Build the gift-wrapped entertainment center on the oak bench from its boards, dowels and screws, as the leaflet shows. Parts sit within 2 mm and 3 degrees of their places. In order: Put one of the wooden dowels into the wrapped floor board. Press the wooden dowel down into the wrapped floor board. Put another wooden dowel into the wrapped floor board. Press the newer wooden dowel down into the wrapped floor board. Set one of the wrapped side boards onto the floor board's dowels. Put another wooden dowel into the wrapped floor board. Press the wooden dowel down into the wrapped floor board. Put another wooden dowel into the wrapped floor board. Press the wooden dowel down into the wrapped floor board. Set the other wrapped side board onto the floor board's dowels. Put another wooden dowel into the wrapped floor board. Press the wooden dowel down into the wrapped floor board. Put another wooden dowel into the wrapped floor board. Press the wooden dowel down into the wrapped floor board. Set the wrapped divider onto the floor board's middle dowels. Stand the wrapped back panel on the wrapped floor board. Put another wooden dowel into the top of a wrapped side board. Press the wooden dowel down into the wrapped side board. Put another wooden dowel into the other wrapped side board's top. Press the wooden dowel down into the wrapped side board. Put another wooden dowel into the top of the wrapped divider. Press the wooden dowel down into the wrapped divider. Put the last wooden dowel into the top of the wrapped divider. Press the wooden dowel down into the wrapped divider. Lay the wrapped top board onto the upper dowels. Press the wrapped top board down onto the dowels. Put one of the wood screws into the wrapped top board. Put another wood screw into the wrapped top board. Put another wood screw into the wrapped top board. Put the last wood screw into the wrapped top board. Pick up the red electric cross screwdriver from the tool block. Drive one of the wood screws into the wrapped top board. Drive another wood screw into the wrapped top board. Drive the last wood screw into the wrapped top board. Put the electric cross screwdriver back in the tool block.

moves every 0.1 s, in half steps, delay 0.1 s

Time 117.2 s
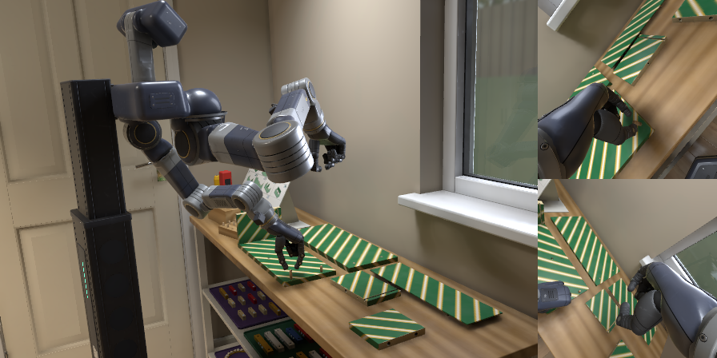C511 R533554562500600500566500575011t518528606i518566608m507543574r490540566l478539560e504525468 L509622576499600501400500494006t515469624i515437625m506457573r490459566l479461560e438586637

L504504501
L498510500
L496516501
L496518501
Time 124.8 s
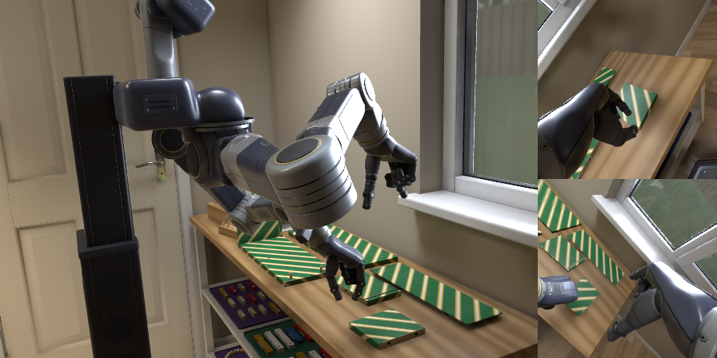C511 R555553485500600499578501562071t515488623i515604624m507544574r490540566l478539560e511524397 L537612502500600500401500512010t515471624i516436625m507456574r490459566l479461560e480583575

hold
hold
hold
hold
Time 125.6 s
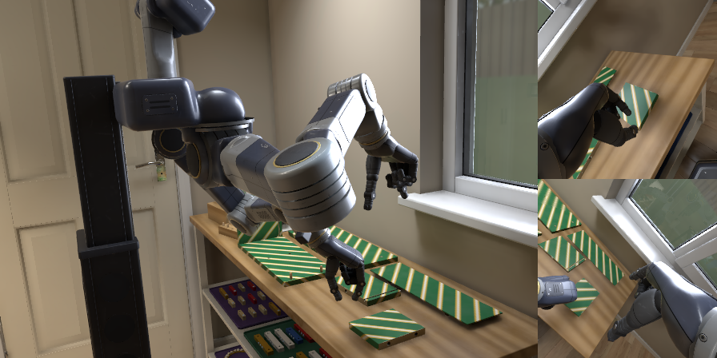C511 R556554485501600501577499563068t515489623i515601625m507544574r490540566l478539560e510526397 L536613504501600500400501509010t515471624i516436625m507456574r490459566l479461560e478584576

R501520529512488491500i500494499 L471512558496478491500e427532521
R501524529513488493500i500492499 L473510558496478491500e428528517
R503530528515486492500t500503498i500488500 L473510560496476493500e420526511
R503534528514488490500t500509500i500488500 L475508559496476493500e416524501
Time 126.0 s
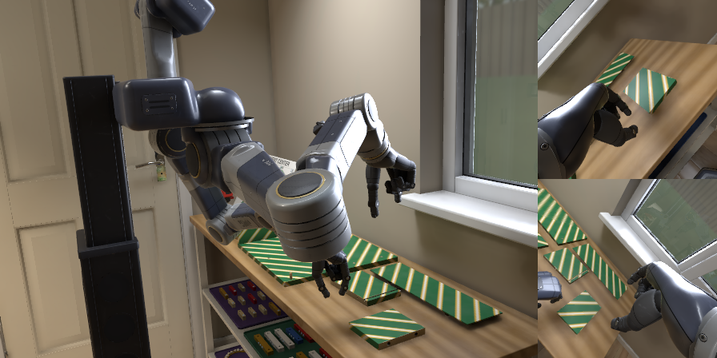C511 R557559492506599512570487570047t515504625i515589625m507544574r490540566l478539560e510536397 L531616517509600497401509493010t515471624i516436625m507456574r490459566l479461560e461592581

R501536529512488491500t500512500i500488500 L475504557494478493500e418518501
R499540529512488491500t500511500i500488500 L477502557494478493500e434510509
R499542529512488489500t500510500i500488500 L479502558495476495500e457496529
R499544531512488489500t500509500i500495500 L481502558493476496500e475486543
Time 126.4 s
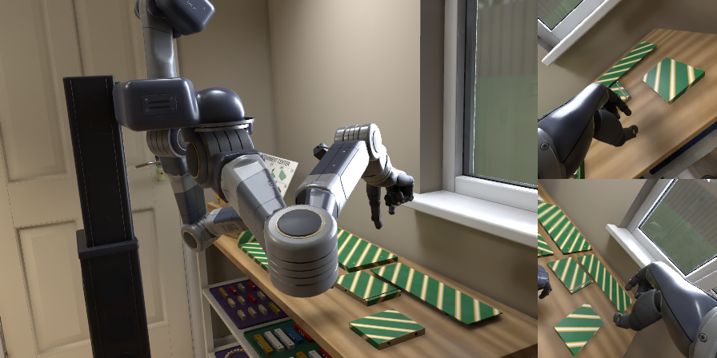C511 R558567498511597523562476575028t515515625i515572626m507544574r490540566l478539560e507548399 L526617529516599494404514475010t515471624i516436625m507456574r490459566l479461560e444596583

R499548531512488491500t500510500i500496500 L483502558493476497500
R499550531512488491500t500501500 L483502558493476497500
R499550529512488489500t501513496i502483495m500500499r500500499l501501499 L484502555493478497500
R497552530512488489500t500503500i500499500m499500500r500500501l501500500e477538514 L488502552492478500500
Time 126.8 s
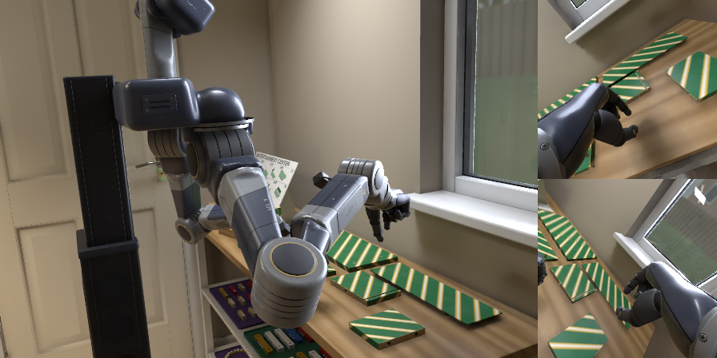C511 R559578505515593533553465577015t515525625i515565626m507544574r490540566l478539560e502560403 L523618541520598492411515457010t515471624i516436625m507456574r490459566l479461560e439592592

R497556530512488491500t501511498i501491498m500500499r500500499e483530514 L493502549492476500500
R499556529510490491500t502521493i503483492m500500497r500500498l500500498e487528515 L497502546492476500500
R497556531510490489500t500501500i500502500m500500501r500501500l500501500e492526516 L498502546492478500500
R497558531510490489500t499492503i498513504r500500501l500500501 L500504545492478500500
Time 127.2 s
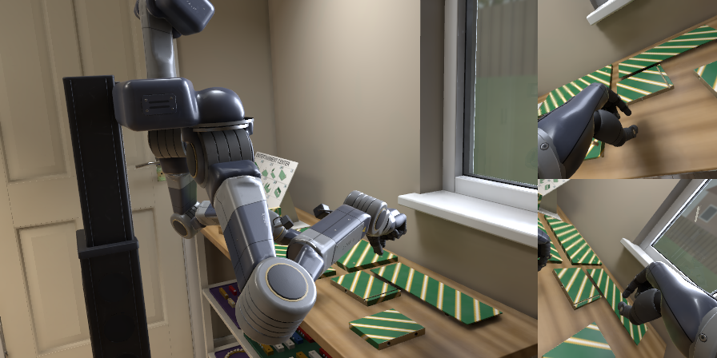C511 R559590512518589542543454578000t516538622i517551622m506544573r490540565l479539559e497568406 L521618552522597489420512441010t515471624i516436625m507456574r490459566l479461560e434590597

R497558531510490489500t499490503i498513504m500500502 L504506542492476502500
R497558531510488489500 L508508541493476504500
R497558530510488489500 L513510538492478502500
R497556530508490490500 L517512535492478502500
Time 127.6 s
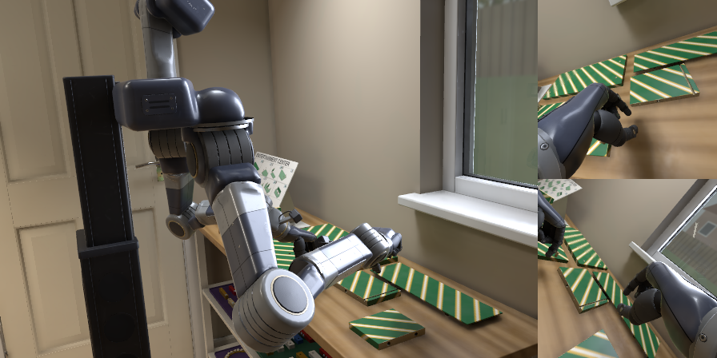C511 R559603520521584550532446577008t515530624i515563625m506544574r490540566l479539560e496574410 L523620562523596487431507427010t515471624i516436625m507456574r490459566l479461560e431591596

R497556531508490490500 L519514535493476504500
R498556533508490490500 L522516532493476506500
R498554533507490488500 L527518528493478506500
R497552531507490488500 L531522526493478506500
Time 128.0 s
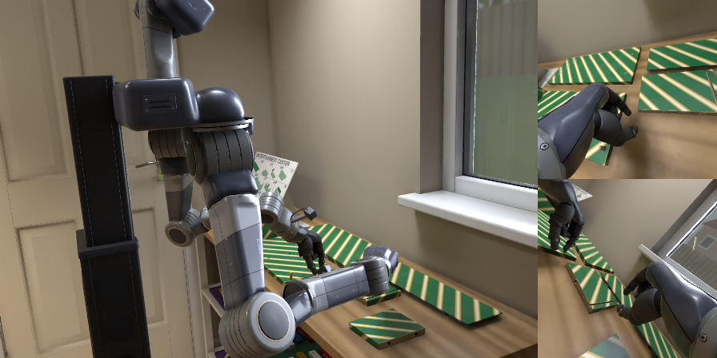C511 R559616527523579557523438575009t515529624i515564625m506544574r490540566l479539560e489587424 L527623569523596485445500416010t515471624i516436625m507456574r490459566l479461560e432594588

R497548530506490490500 L528524522495478503500
R498530517 L517514512497486503500
R497510505501498498500
hold
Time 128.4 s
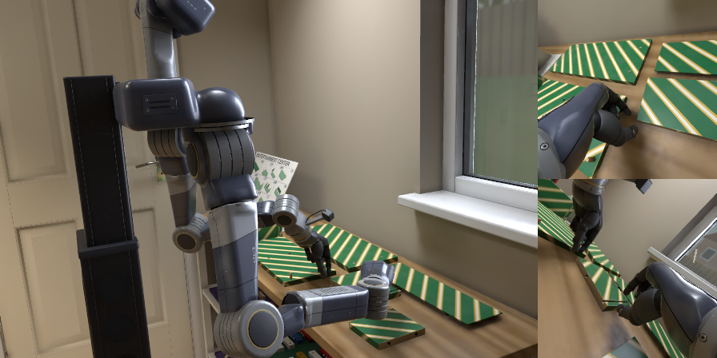C511 R558625533524575562514434574009t515529624i515564625m506544574r490540566l479539560e485594436 L533628574521597484458494410010t515471624i516436625m507456574r490459566l479461560e439596583

hold
hold
hold
R500498500 L500500498
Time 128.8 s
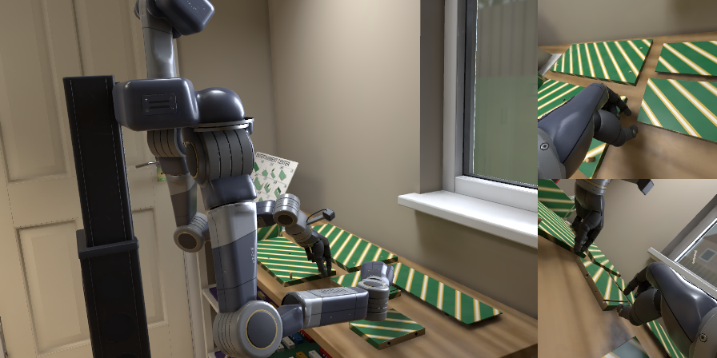C511 R558625533524574563513433573009t515529624i515564625m506544574r490540566l479539560e485594436 L533627574521596484458494409010t515471624i516436625m507456574r490459566l479461560e439596583

R500498498 L500502498
R500500498
hold
hold
R499508502 L500510500
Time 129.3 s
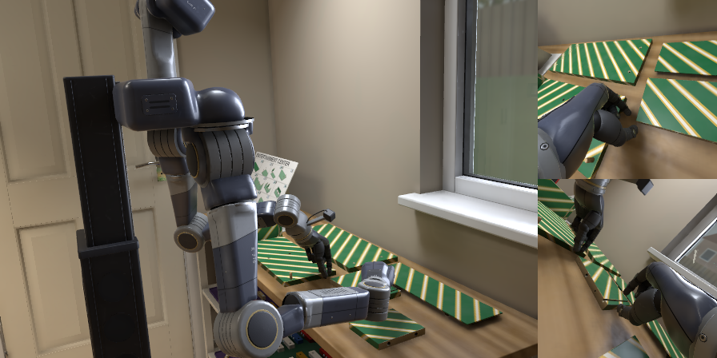C511 R559625533524574563513434574009t515529624i515564625m506544574r490540566l479539560e485594436 L533628573521596484458494409010t515471624i516436625m507456574r490459566l479461560e439596583

R497520505 L500520498501500498500
R495524505e500504510 L500522498
R495520503 L500520500
R497514503 L500514498
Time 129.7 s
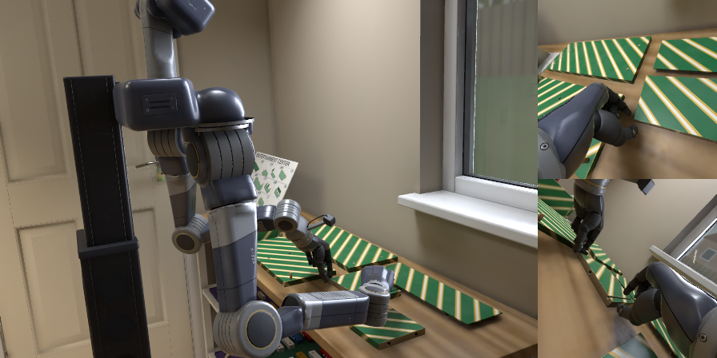C511 R558629534524574563513433573009t515529624i515564625m506544574r490540566l479539560e485595438 L534631573522596485458495409010t515471624i516436625m507456574r490459566l479461560e438597582

R499506502 L499508496
R496502507 L502502491
R493500512 L505502486
R493500512 L505502488i499500500
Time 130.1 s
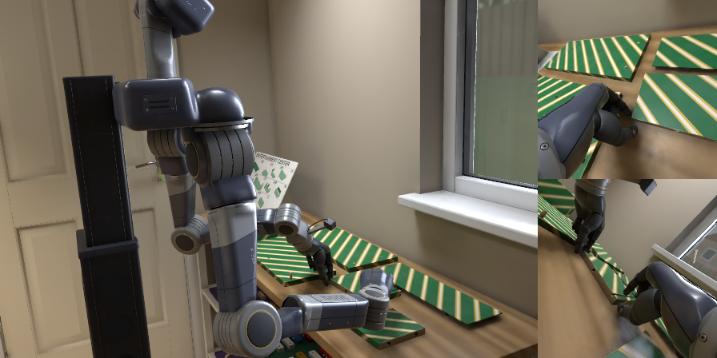C511 R558631535524574563513433573008t515531624i515564625m506544574r490540566l479539560e485595439 L534633572522596485458495409010t515471624i516436625m507456574r490459566l479461560e438597581

R494498510t500498501 L502500491
R496486507 L503488493
R499472506 L505474497
R508456506500500500500 L511454504i500503499
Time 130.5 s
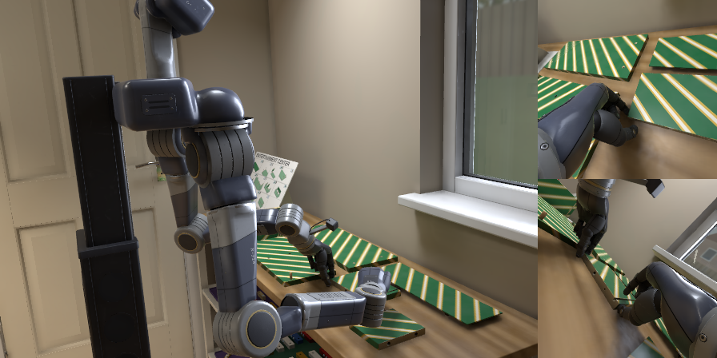C511 R557630537524574562513434574011t513527625i515564625m506544574r490540566l479539560e485595439 L535632571522596485458495409011t515471624i515433626m507456574r490459566l479461560e440596582

R515444511t503503500e538484477 L516442506
R526440514t503503499e555480479 L528438512i500504499
R535440518t504504499 L537438516i500504499
R539448524 L541448517i501505499
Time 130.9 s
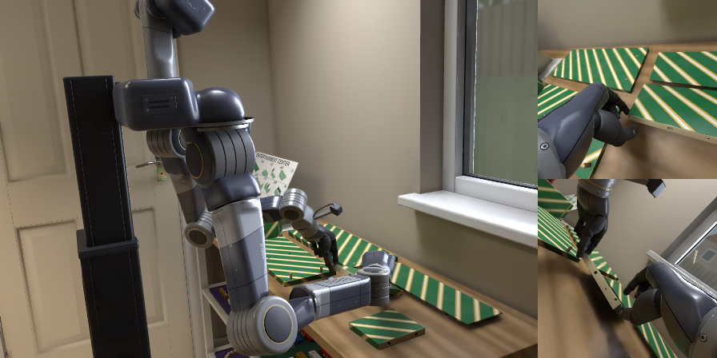C511 R561619539524575562513434574012t514526625i515564625m506544574r490540566l479539560e493592435 L539622573522596485458495409011t515471624i515433626m507456574r490459566l479461560e448593588

R537460524500500502500t503505499 L541460517499502502500
R530474522495500512500 L536472514495502512500
R524482521489500521500t504506499e590446489 L531478509489500521500i501506499e570458525
R523488519488500528500e591438495 L529482508486500526500e571454520
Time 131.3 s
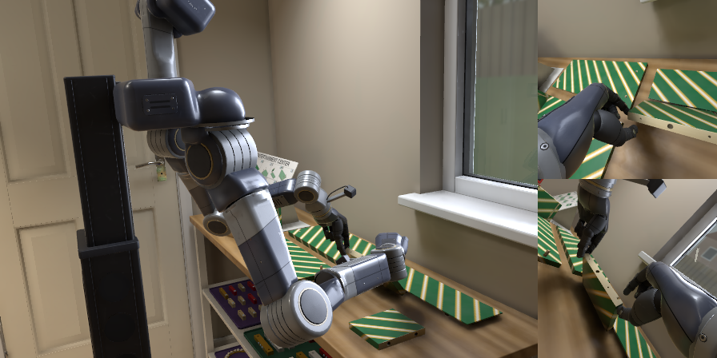C511 R570611543521577560516436576012t513526625i515564625m506544574r490540566l479539560e508586433 L548613577518597483459492409011t515471624i515433626m507456574r490459566l479461560e460587593

R523490517488500529500t505508499 L529486508484502528500i501507499
R523494517487502530500 L527488508484502528500i501508498
R523496519486502528500t506509499 L527490510484502528500i501509498
R523496519486500528500t506509498 L529492510484502528500i501510498
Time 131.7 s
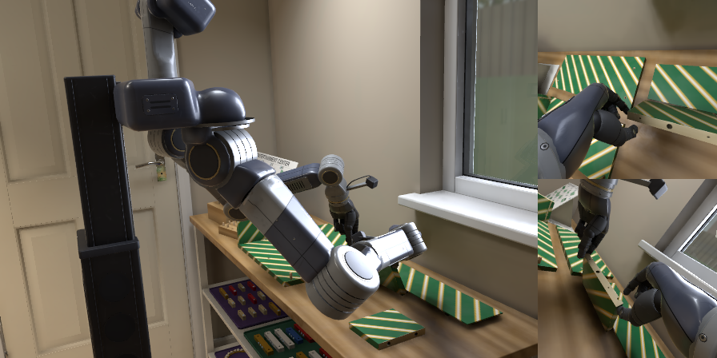C511 R576609546504585552528449581012t513526625i515564625m506544574r490540566l479539560e526572434 L553610579497596473463474411012t515471624i515433626m507456574r490459566l479461560e475577596

R523498519487500530500t507510498 L529494510484502526500
R523502519487500530500 L529498510484502526500i502510498
R521498518488500528500t507510498e540462548 L527496508486502526500
R509480512494502518500t507510498 L515478501491502514500i502510497
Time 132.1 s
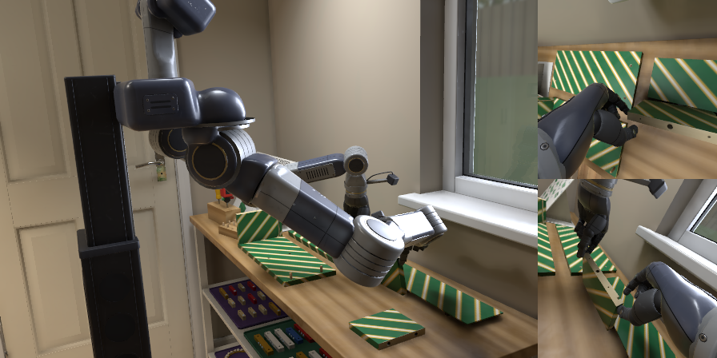C511 R581609549485589542537466586011t513527625i515564625m506544574r490540566l479539560e537563442 L559609582476590463470457415011t515471624i515434626m507456574r490459566l479461560e487567595

R496464507 L503462495i502511497
R486470503500500502500t508511498 L494468493498500499500
R484486504 L490486492i502512497
R485498506t509511498 L490498494
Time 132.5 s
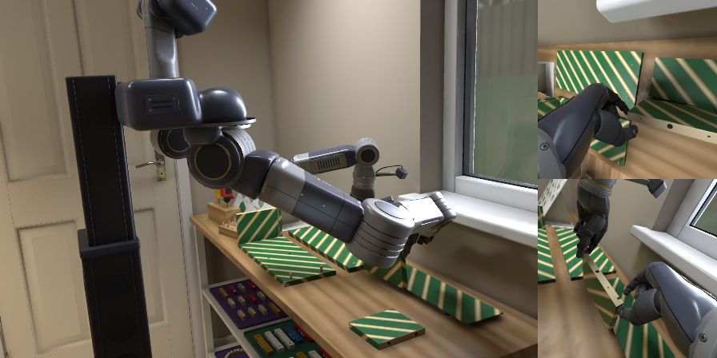C511 R583604550478589539540472587011t513528625i515564625m506544574r490540566l479539560e541557443 L560603583470586459474452416011t515471624i515434626m507456574r490459566l479461560e492561594

R485504508t509511498 L493504496
R487520505 L495522495i502513497
R489534505t510511497 L496536493
R489528505502498500500t510511497 L498528492i502513497
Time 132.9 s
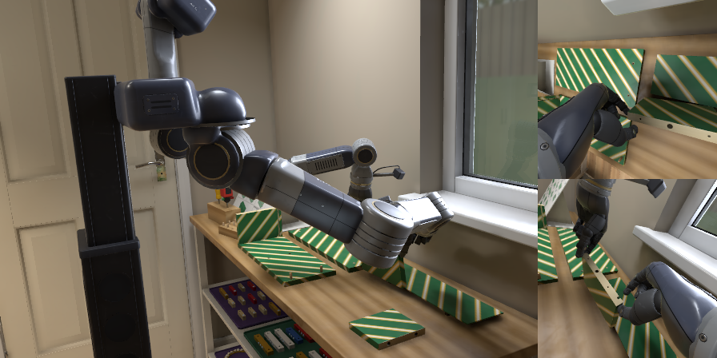C511 R582606550478589539540472587010t513529625i515564625m506544574r490540566l479539560e540558443 L559605583470586459474451416011t515471624i515434626m507456574r490459566l479461560e490563594

R491512506 L501512494i502513496
R498502511 L509502496i502513496
R503500514 L514500499
R501500512 L512500497
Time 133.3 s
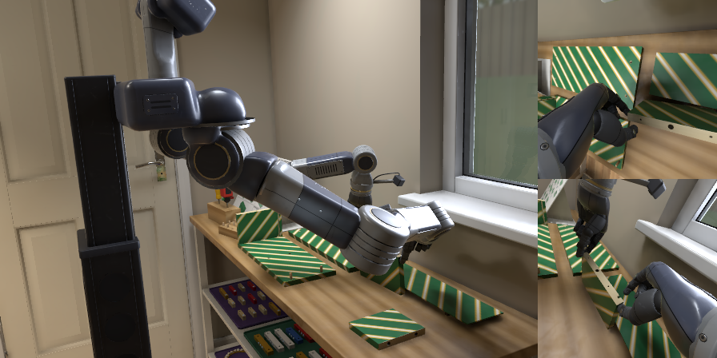C511 R582609550479590539539471587009t514529624i515564625m506544574r490540566l479539560e540561445 L559608584470586459474452416010t515471624i515435625m507456574r490459566l479461560e490564593

R494500510500500502500t510511497 Li502513497
hold
hold
R491500504t511511498 L500500492
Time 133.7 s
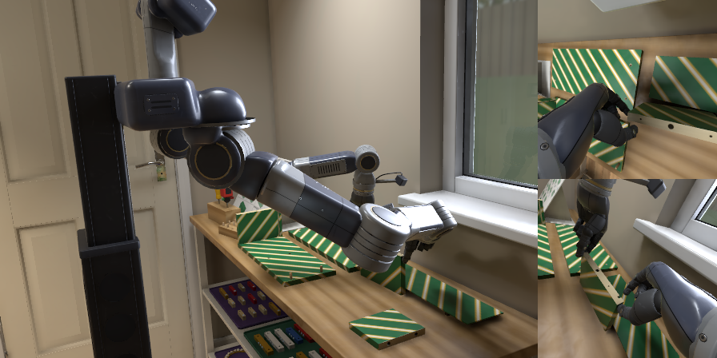C511 R584610551478590539540472587009t514529624i515564625m506544574r490540566l479539560e540560446 L561608584470586459474452416010t515471624i515435626m507456574r490459566l479461560e491563593

R493500504 L501502494
R495502503
L499502494
R493500504t509510497 Li502511496
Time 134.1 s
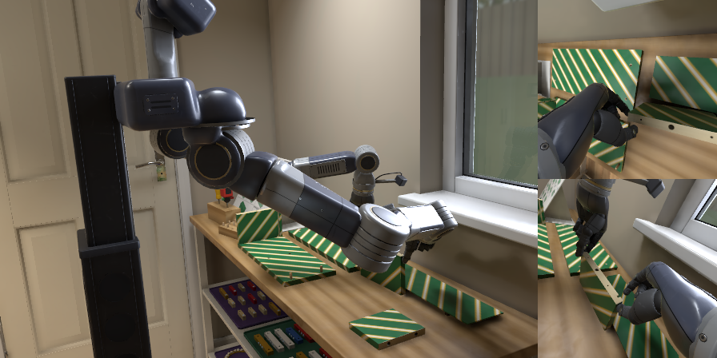C511 R584610551478590539539472587009t516530625i515564625m506544574r490540566l479539560e540561447 L560609584470586459474452416010t515471624i515437625m507456574r490459566l479461560e491563593

R495500503 L499502494
R495502503t508509497 L499502496i502510497
R495502503t507509497 Li502508498
R494500501t507508498 L499500496i501508498
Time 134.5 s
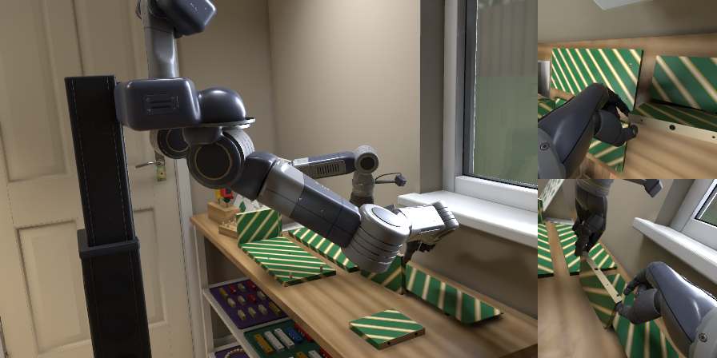C511 R584610550478590539539472587007t517531624i515564625m506544574r490540566l479539560e540561447 L560609585470586459474451416009t515471624i516439624m507456574r490459566l479461560e491563593

R494500499t506507498e502496501 L498500499i501507498
R496500499t505506499
R498498499t504505499 L496500501i501506498
R497498497 L495500503i501505499
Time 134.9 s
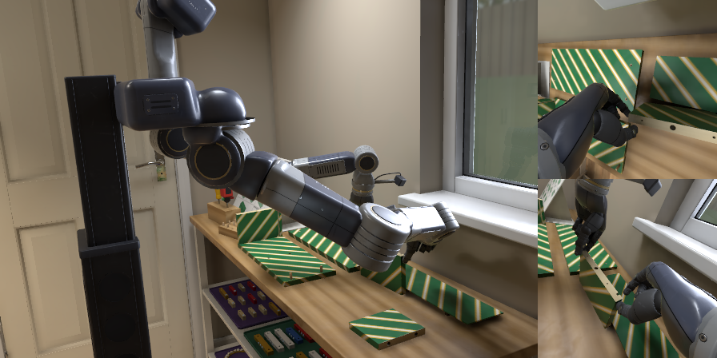C511 R585610550478589539539472587006t518532624i515564625m506544574r490540566l479539560e540560446 L560609585470586459474451417008t515471624i516439625m507456574r490459566l479461560e490563594

R500498492t503504499 L494500508500500500500i501504499
R505498485t502502499 L489500515i501502500e495496512
R507498478t500501500 L486500520
R505500485t496496501 L489498515i499495501
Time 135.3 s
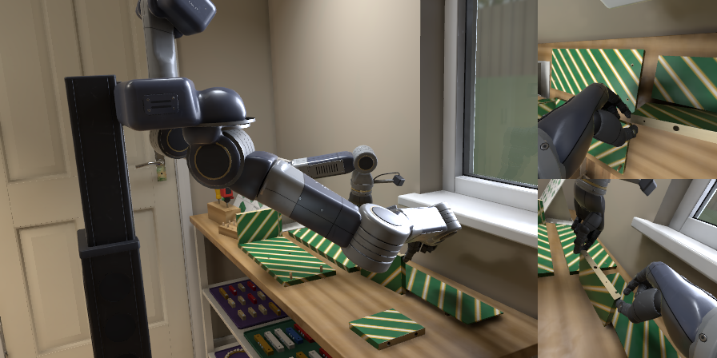C511 R585610548478589539539471587003t521535623i515564625m506544574r490540566l479539560e540560446 L559609587470586459474451417007t515471624i517442624m507456574r490459566l479461560e489563595

R501500494t495494501 Li499494501
Rt496495501 Li499495501
hold
hold
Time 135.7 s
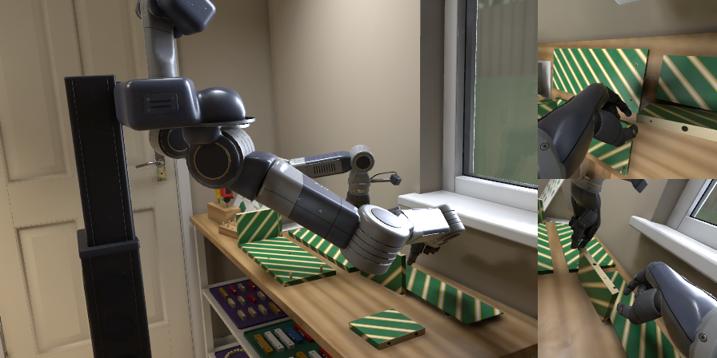C511 R586610546478589539539471587008t516531624i515564625m506544574r490540566l479539560e539561445 L558609589470586459474451417009t515471624i516437625m507456574r490459566l479461560e488564596

Rt499494500i500506500 L498490499t499506500i499493500
Rt499494500i499507500 L493480504500502498500
Ri500506500 L468474528501508487500t500505500
R498496499500502498500 L439472554503514477500i500498500
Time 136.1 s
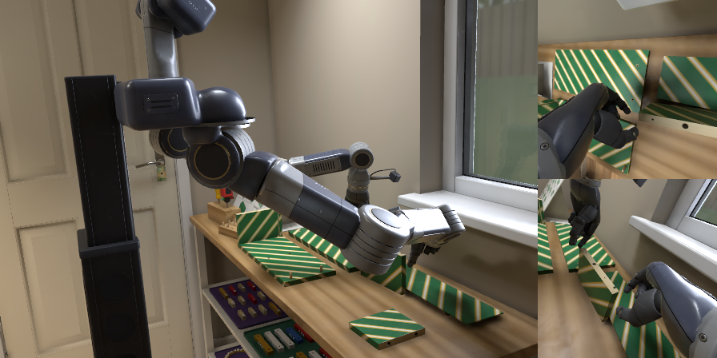C511 R586610546478589539540471587017t515525624i515569625m506544574r490540566l479539560e539561445 L557606589471587459471452417018t515476624i515431625m507456574r490459566l479461560e488563597

R497482497493508496500t500499500 L427468565502518473500
R497466495486516491500 L425466563504518472500e403538542
R493462497481522488500 L426464559507518476500
R488466503481524490500 L429464556508518480500
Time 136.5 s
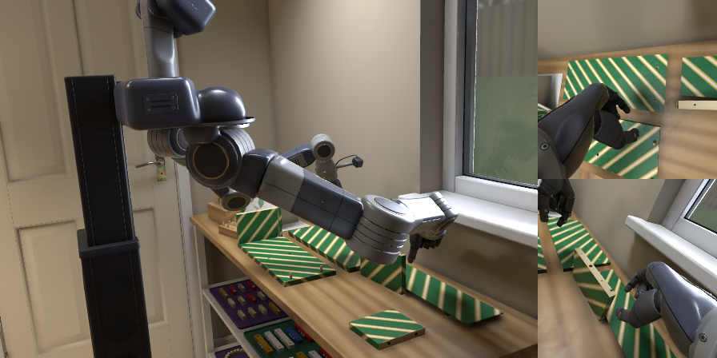C511 R586606545485593534546476585018t515524624i515571625m506544574r490540566l479539560e541555441 L542600604485593465452462421019t515477624i515430625m507456574r490459566l479461560e468573607

R484470510482522492500 L432464553508518482500
R481476515484522494500 L435464548510516483500
R478482520485524495500e522418542 L433464549511516485500
R477486524485526497500e514458542 L428462550511516487500e433508506
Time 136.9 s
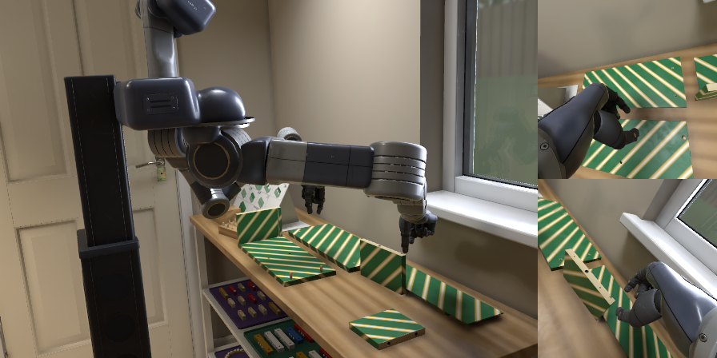C511 R584600547496597523558484580019t515523624i515571625m506544574r490540566l479539560e548532442 L528592616495596473438476426019t515477624i515430625m507456574r490459566l479461560e450579610

R477488526487526497500e511486545 L424460551514518490500e433500502
R479492525487526497500 L426460551515518492500e438500498
R481500525487526499500 L426466551515516492500e444504499
R484502526489526498500 L426466551513516495500e448500498
